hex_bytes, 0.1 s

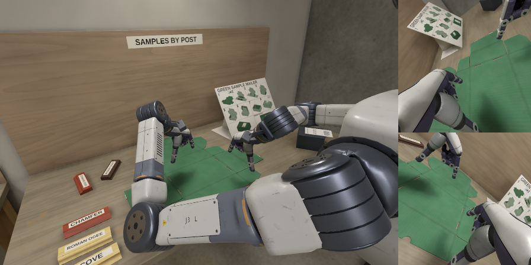R 130 392 594, -7 99 12, -51 -14 85, 72, tips 15 -12 123, 15 106 124, 6 44 74, -10 40 66, -22 39 59. L -79 393 653, 2 100 2, -58 3 -81, 72, tips 15 13 123, 15 -106 124, 6 -44 74, -10 -40 67, -21 -39 60. Base. Camera 508, -2 43 90, 100 5 0

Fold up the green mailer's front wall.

8008008008008008003FC8008008008008008008008008008008008008008008008107B07D080E7FB8AD3FD800800800800800800800800800800800800800800800800800800
